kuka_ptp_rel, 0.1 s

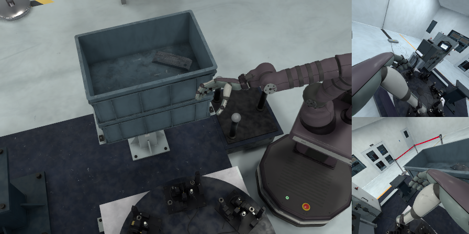R joints 96 -41 46 122 39 5 52, 427 -564 542, 87 -22 -44, -26 -97 -3, 93, tips 15 -11 140, 21 97 141, 4 98 141, -12 98 136, -27 101 121. L joints 0 -15 11 129 63 13 -11, 491 77 481, 29 -85 -44, -94 -33 3, 114, tips 15 24 137, 21 -109 141, 4 -109 141, -13 -110 136, -28 -111 118. Torso joints 519. Camera 1152 -286 1728, -44 -26 -86, -48 88 -2

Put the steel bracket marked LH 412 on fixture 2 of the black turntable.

R: PTP_REL {A1 -1.83, A2 4.49, A3 -1.46, A4 -0.54, A5 -1.94, A6 -5.66, A7 -1.75}
R: GRIP(94.8)
